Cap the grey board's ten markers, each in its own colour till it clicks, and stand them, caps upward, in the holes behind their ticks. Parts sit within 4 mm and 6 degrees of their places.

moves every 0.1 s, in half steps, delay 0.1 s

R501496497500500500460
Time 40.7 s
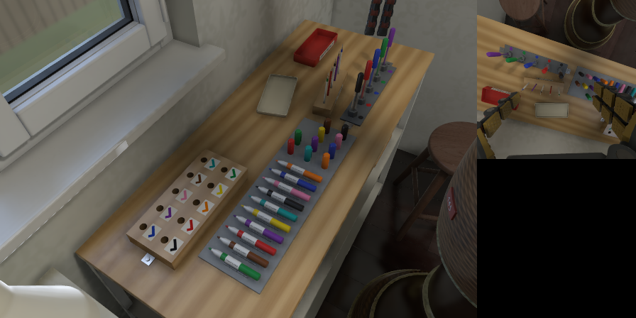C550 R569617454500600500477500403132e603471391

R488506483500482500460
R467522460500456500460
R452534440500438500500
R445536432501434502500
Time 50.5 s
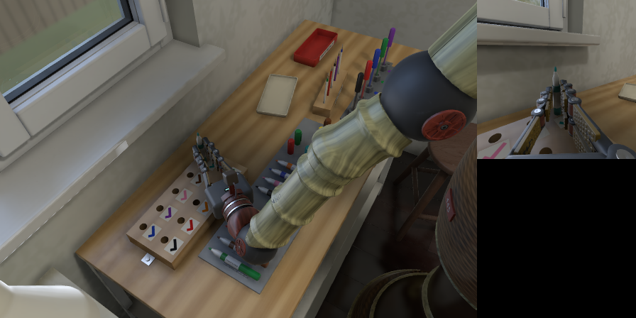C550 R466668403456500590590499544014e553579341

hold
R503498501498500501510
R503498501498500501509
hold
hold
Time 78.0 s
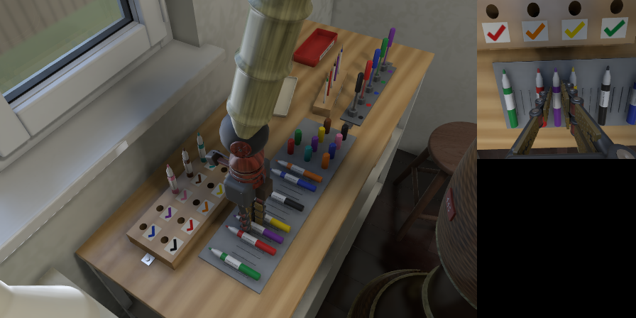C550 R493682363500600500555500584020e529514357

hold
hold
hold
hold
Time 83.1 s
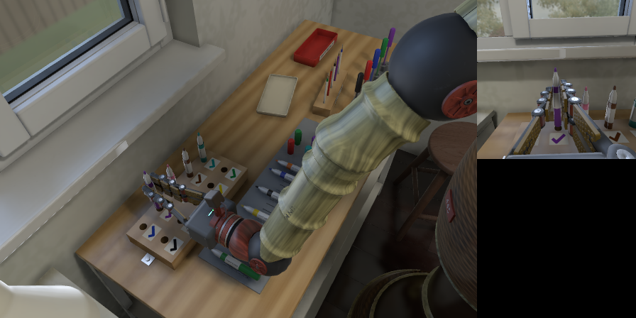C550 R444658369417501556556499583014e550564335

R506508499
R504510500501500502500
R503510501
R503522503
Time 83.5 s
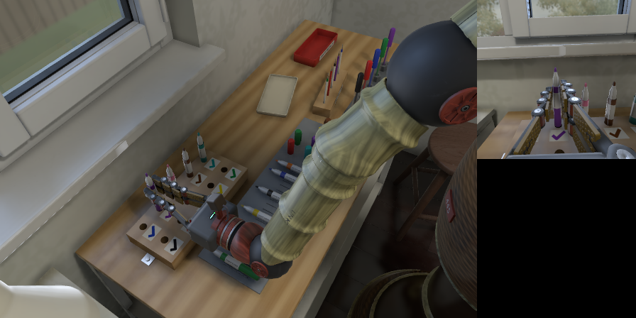C550 R445660369417500556556500583014e550566334

R501530502
R501528502
R503520501
R503508501
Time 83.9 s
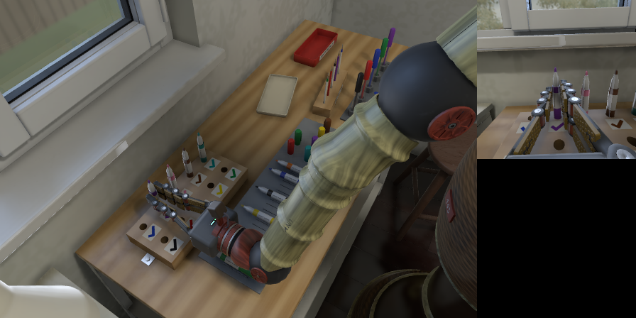C550 R445667369417500556556500583014e549573334

R503500501
hold
hold
R503498501500500500510
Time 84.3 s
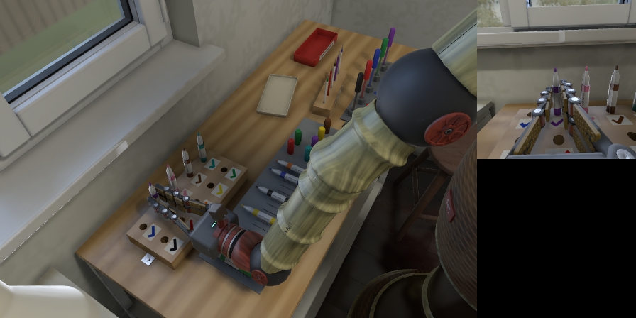C550 R445668369417500556556500583014e549574334

hold
hold
hold
hold
R503494501
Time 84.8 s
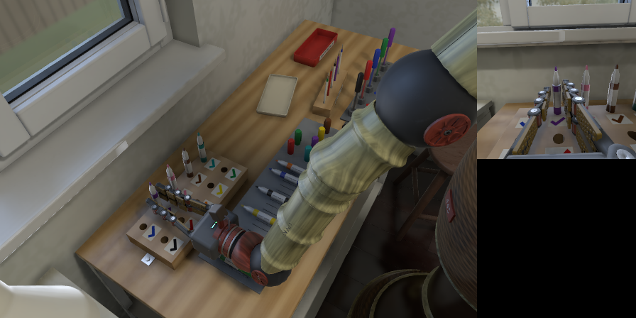C550 R445668369417500556556500583025e549574334

R509490496496506495500
R521484489490516487500
R532480488485522480500
R543484493482524477500
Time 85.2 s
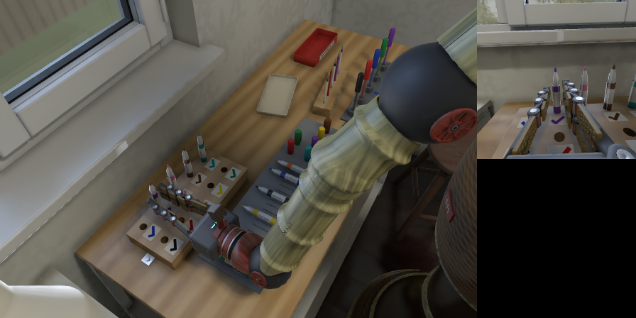C550 R447667368420505560560500580025e549569332

R548488501479524476495
R551490506478524479500
R553492512478524479500
R559496516477524477500
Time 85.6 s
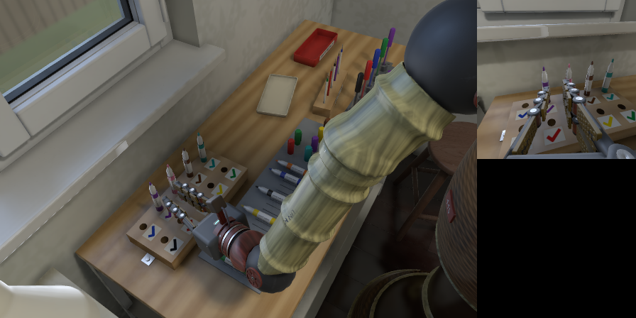C550 R458665368436529571574500567025e551550327

R561498520475522478500
R562500523473518479500
R564500527472516480500
R567502528469514479500
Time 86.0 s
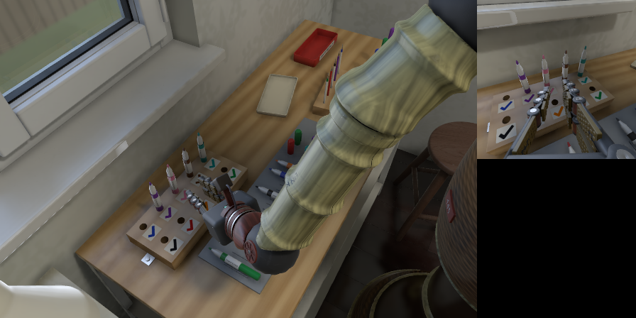C550 R468665371451549572582499557024e553539329

R565504529469510479500
R563506530469506479500
R563506530469500479500
R563506530469496479500
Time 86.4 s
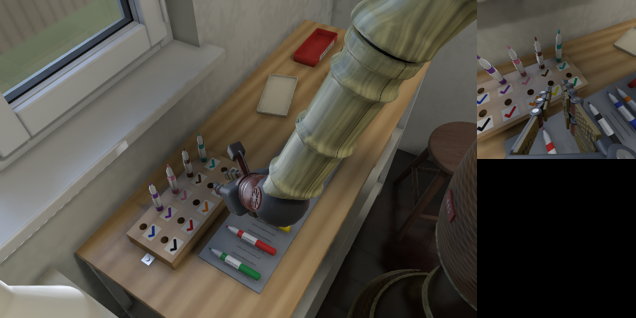C550 R482667377464570561586498552019e556525337

R563506530469492479500
R561508530469490479500
R558508529472486480500
R554508529473482479500
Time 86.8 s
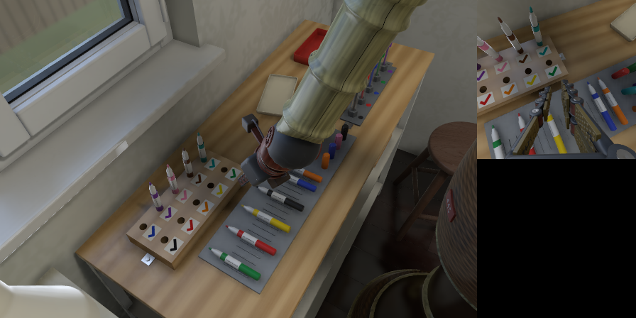C550 R496669384475589539581497558019e559512353

R551508528476482480500
R546510526479482481500
R540508522481484482500
R531506515487486486500
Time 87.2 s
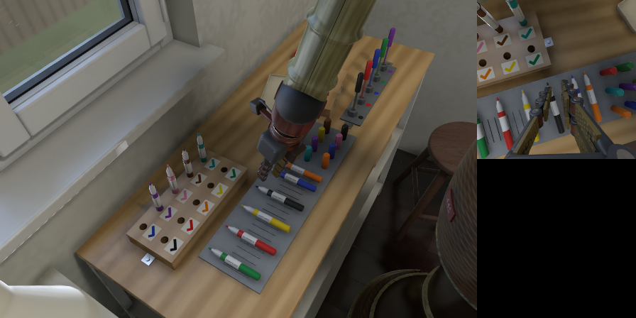C550 R506671390484597520572497569019e550505367

R522506510492490491500
R521504508494492492500
R518502507494492492500
R518504507492492492500
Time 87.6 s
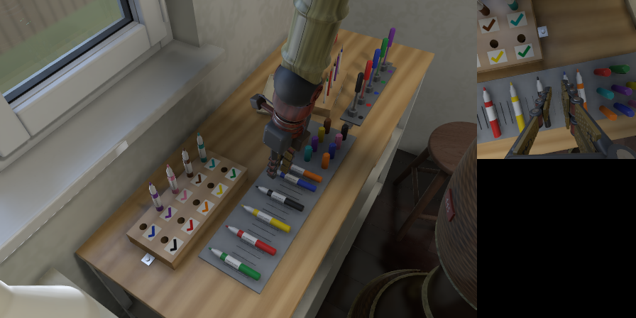C550 R511673392491599513566496575019e543503374

R516504511492490492500
R514504512494490492500
R512504508493490490500
R512504503493490490500
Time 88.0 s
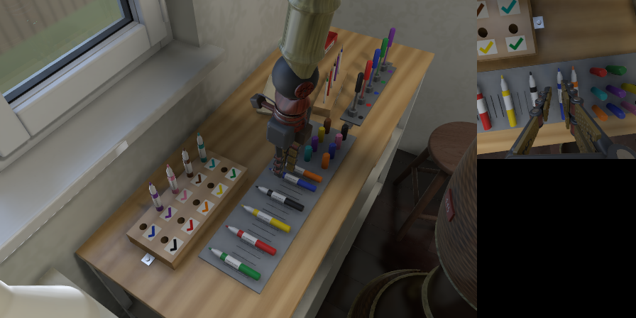C550 R513674394496600508561496579019e541504379

R511502504494490492500
R508500503496492495500
hold
hold
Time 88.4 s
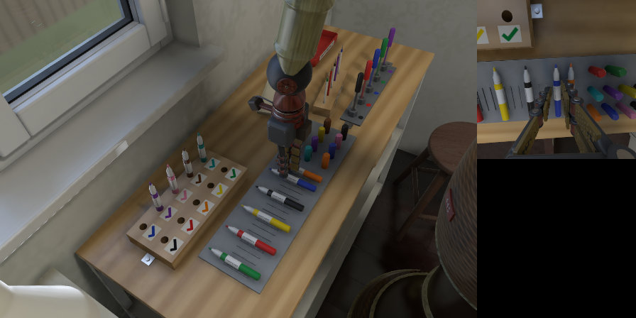C550 R516676395502600503556496583019e541506381

R500496500
hold
R500496500
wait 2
R502496499
hold
R502496499
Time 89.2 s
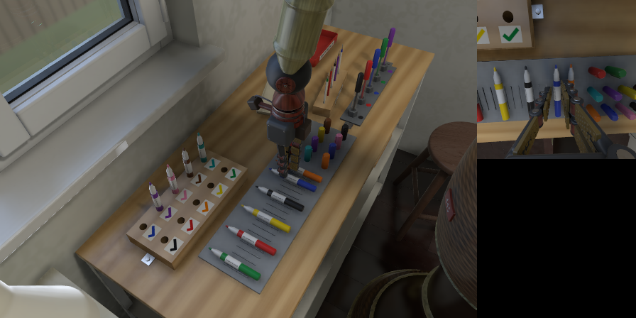C550 R515675395502600503555496583019e541506381

R500502500
R501514502500502500500
R501522502
R501524502
R504520500
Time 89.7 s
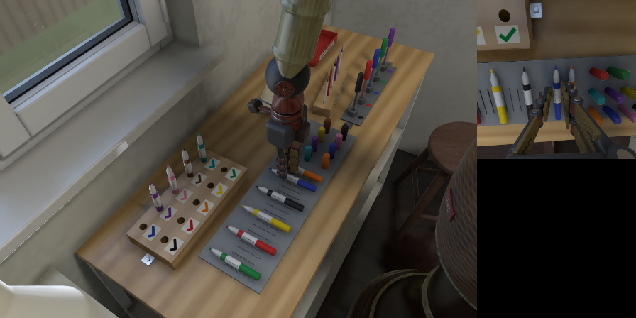C550 R515678396502600503556496583019e540508382

R504512500
R502506499
hold
R502498499
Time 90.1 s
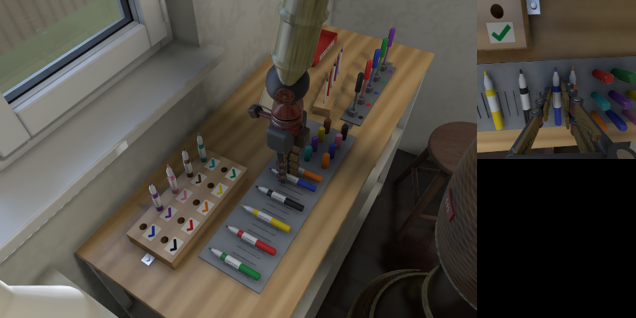C550 R515682396502600503556496583019e538512383

hold
R502498499500500500481
hold
hold
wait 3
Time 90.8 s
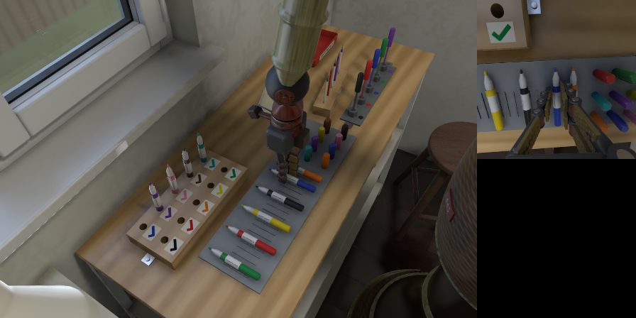C550 R515682396502600503556496583015e538512383

hold
hold
hold
hold
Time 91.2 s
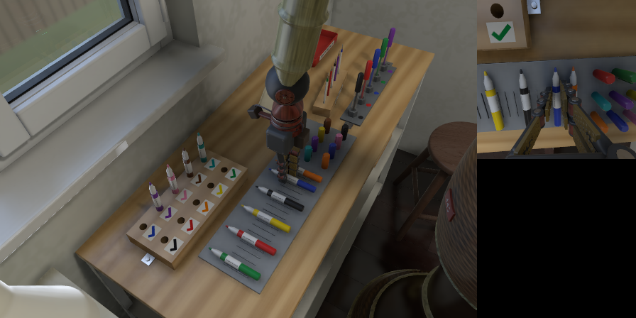C550 R515682396502600503556496583015e538512383

R503492501502500504500
R503486501505502507500
R501482502506502508500
R501482502506502508500
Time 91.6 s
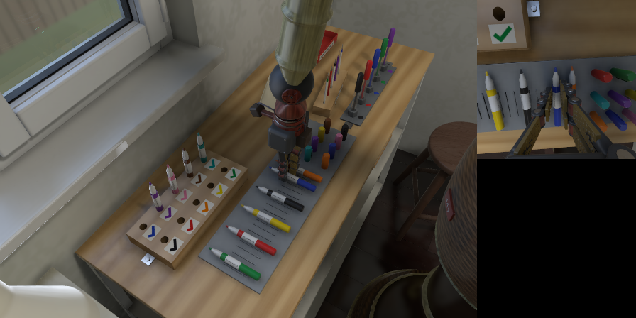C550 R515680396498600505557497582014e539509382

R503484501505504507500
R501484497505504507500
R499484498506502508500
R503486497506502508500
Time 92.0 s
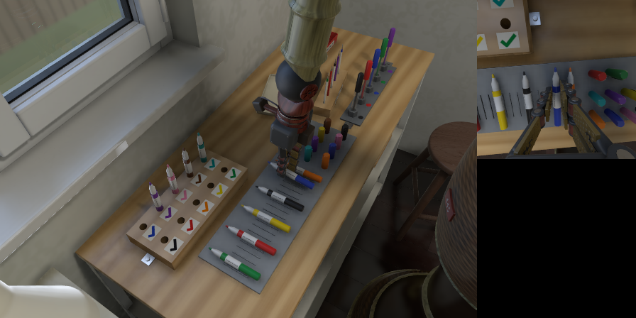C550 R514677397493599509559497581014e542507380

R506484493507504510500
R506486489507504510500
R500484489507502510500e526500474
R496484491507502510500
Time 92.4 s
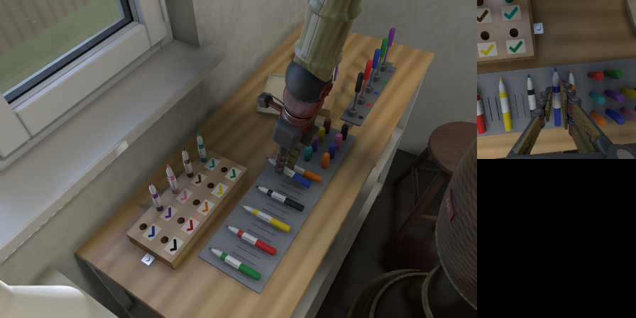C550 R513674396487598513561497579014e551506375

R490482491507504512500
R487478490510504513500
R480474485514506518500
R468470477516506521500
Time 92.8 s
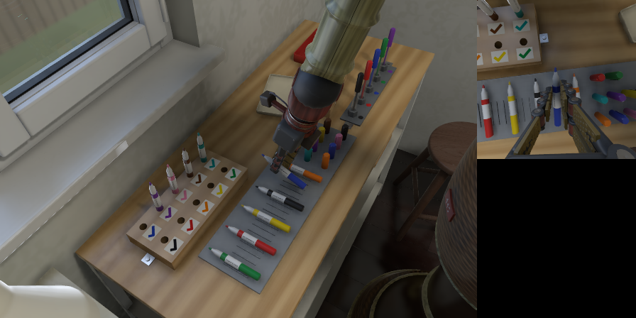C550 R509669393476595522564498577014e565508364

R457468471519506524500
R444466465523504527500e526524443
R431468460523502529500
R419470454524502531500e480526448
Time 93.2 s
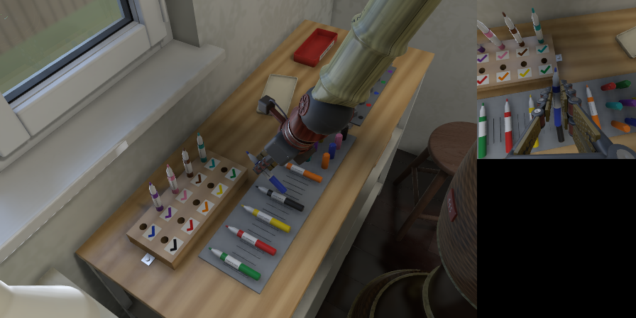C550 R497662386459583538566498575014e573513351

R418472452524500531500e464532448
R415474450524498531500
R418478451524496531500e457550451
R414476452524494531500
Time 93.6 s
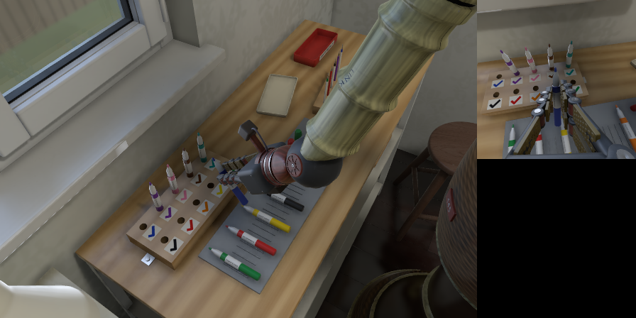C550 R478657374442564551566500575014e566520340

R412482453524492531500
R414486457524490531500
R417488460523488529500
R420492465523488529500
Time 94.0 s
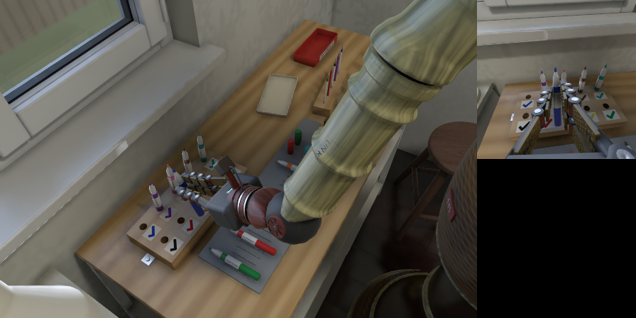C550 R458654364427539556561500579014e559535332

R425494472522486530500
R430498478522486530500
R438502488522486530500
R446506497520484531500
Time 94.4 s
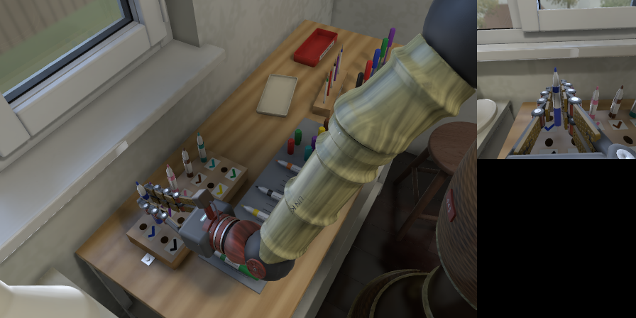C550 R443653358417516554555500584014e553549329

R467514503514488522500
R490522507507494510500
R504518505
hold
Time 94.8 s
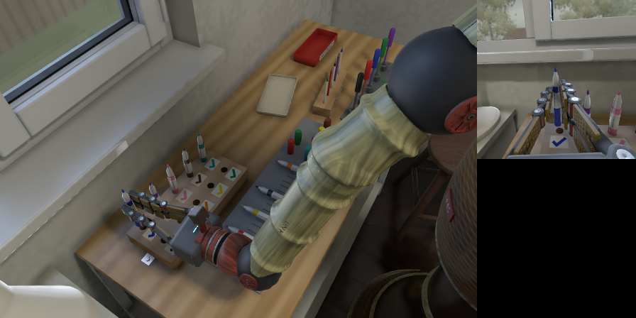C550 R437657358413500548548500587014e550566331

hold
hold
hold
hold
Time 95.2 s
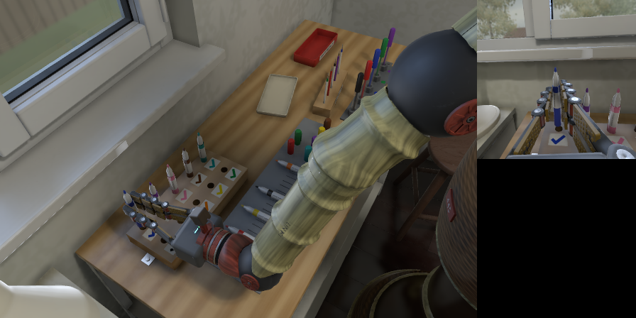C550 R437658358413500549549499587014e549566331

R503498503
R504498505
hold
hold
hold
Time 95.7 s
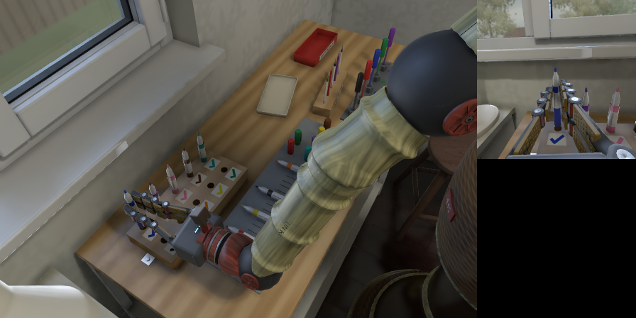C550 R437658358413500549549499587014e549566331

R504500500
R506506499499500503500
R506510499
R504512500
R501518502
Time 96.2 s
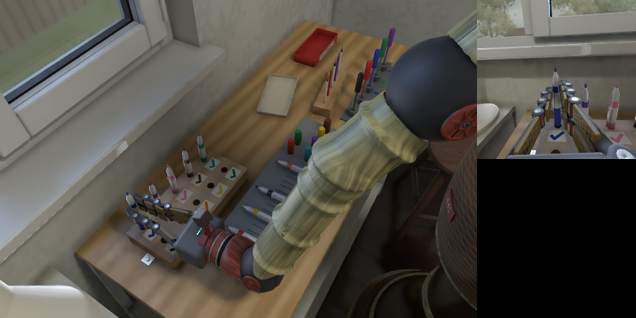C550 R438660358413500549549500587014e549568331

R501528502
R503528501
R503520501
R503508501
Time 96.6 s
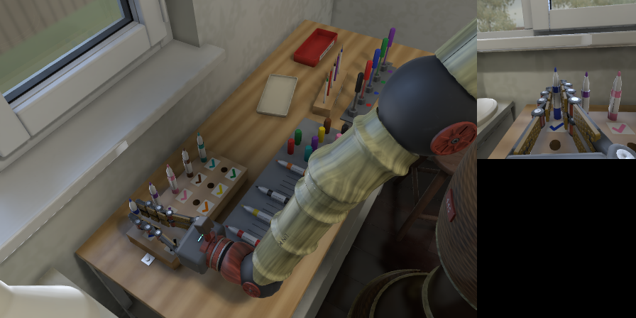C550 R437666358413500549549500587014e548574331

hold
hold
hold
hold
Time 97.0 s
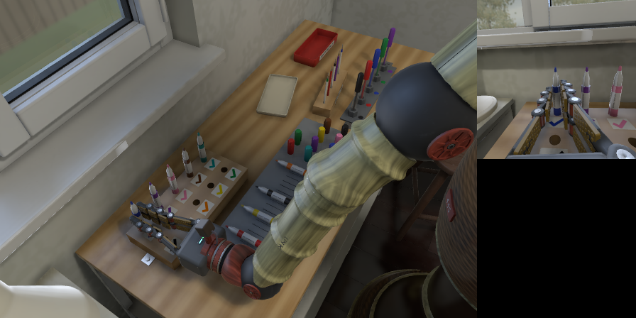C550 R437667358413500549549500587014e548575331

hold
hold
hold
R503496501500500500510
R503496501500500500509
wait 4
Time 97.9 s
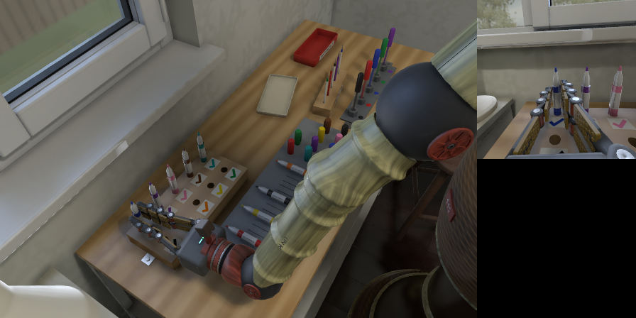C550 R437668358413500549549500587023e548575331

R509492496495500493500
R522486490487500480500
R533480486481502471500
R539484483480502469500
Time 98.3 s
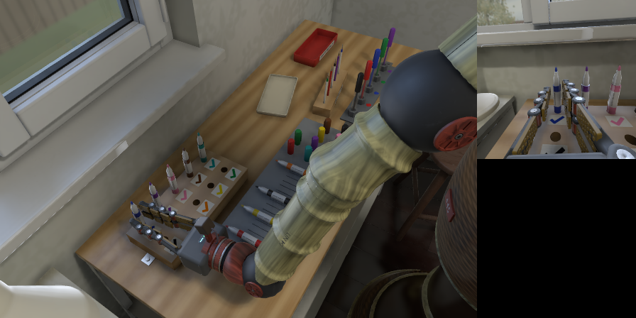C550 R440666357413511548549501587024e550563330

R539490485481502467496
R538494488480502465500
R539496485479502467500
R542500486479504467500
